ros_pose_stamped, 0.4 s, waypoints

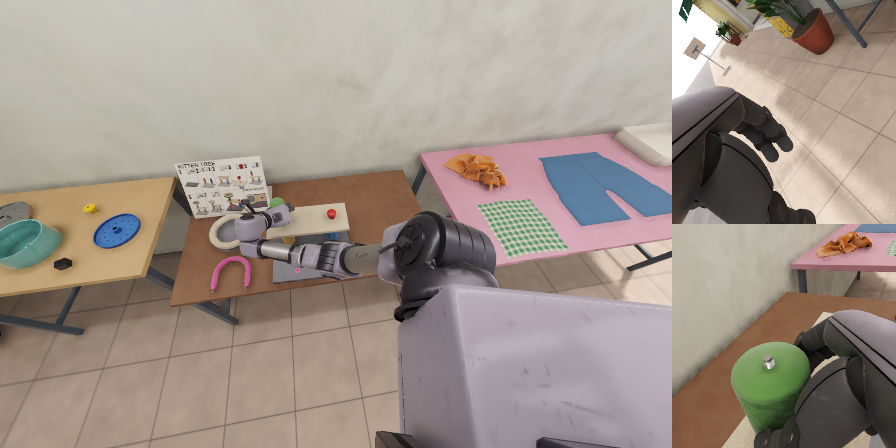R 464 -610 966, 31 -61 -73, -89 -45 0, 49, tips 15 14 124, 23 78 125, 5 79 125, -12 43 56, -28 40 51. L 469 390 979, 15 19 -97, -99 4 -15, 54, tips 16 -12 124, 24 -81 126, 5 -81 125, -11 -40 66, -27 -37 59. Base. Head -84 56. Camera 168 -71 1701, 6 -56 -83, -99 -11 0
right_pose: {position: {x: 0.4635, y: -0.6099, z: 0.9660}, orientation: {x: 0.793, y: -0.485, z: 0.315, w: 0.194}}
right_gripper: {position: 0.0493}
right_thumb: {thumb_x: 0.0151, thumb_y: 0.0144, thumb_z: 0.1241}
right_index: {index_x: 0.0233, index_y: 0.0782, index_z: 0.1255}
right_middle: {middle_x: 0.0050, middle_y: 0.0791, middle_z: 0.1250}
right_ring: {ring_x: -0.0118, ring_y: 0.0427, ring_z: 0.0556}
right_little: {little_x: -0.0277, little_y: 0.0401, little_z: 0.0508}
left_pose: {position: {x: 0.4689, y: 0.3900, z: 0.9785}, orientation: {x: -0.693, y: 0.710, z: 0.015, w: 0.123}}
left_gripper: {position: 0.0542}
left_thumb: {thumb_x: 0.0155, thumb_y: -0.0122, thumb_z: 0.1245}
left_index: {index_x: 0.0236, index_y: -0.0815, index_z: 0.1256}
left_middle: {middle_x: 0.0050, middle_y: -0.0813, middle_z: 0.1254}
left_ring: {ring_x: -0.0113, ring_y: -0.0403, ring_z: 0.0657}
left_little: {little_x: -0.0270, little_y: -0.0374, little_z: 0.0595}
base: {forward: 0.0000, left: 0.0000, turn_left: 0.000}
head: {pan: -1.464, tilt: 0.977}

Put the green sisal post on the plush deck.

right_pose: {position: {x: 0.4635, y: -0.6099, z: 0.9690}, orientation: {x: 0.795, y: -0.482, z: 0.316, w: 0.192}}
right_gripper: {position: 0.0513}
right_thumb: {thumb_x: 0.0156, thumb_y: 0.0137, thumb_z: 0.1241}
right_index: {index_x: 0.0233, index_y: 0.0795, index_z: 0.1256}
right_middle: {middle_x: 0.0050, middle_y: 0.0803, middle_z: 0.1251}
right_ring: {ring_x: -0.0116, ring_y: 0.0427, ring_z: 0.0556}
right_little: {little_x: -0.0275, little_y: 0.0402, little_z: 0.0508}
left_pose: {position: {x: 0.4687, y: 0.3899, z: 0.9784}, orientation: {x: -0.693, y: 0.710, z: 0.015, w: 0.123}}
left_thumb: {thumb_x: 0.0152, thumb_y: -0.0118, thumb_z: 0.1241}
left_index: {index_x: 0.0232, index_y: -0.0815, index_z: 0.1256}
left_middle: {middle_x: 0.0050, middle_y: -0.0812, middle_z: 0.1254}
left_ring: {ring_x: -0.0115, ring_y: -0.0402, ring_z: 0.0658}
base: {forward: -0.0001, left: 0.0000, turn_left: 0.000}
head: {pan: -1.462, tilt: 0.977}
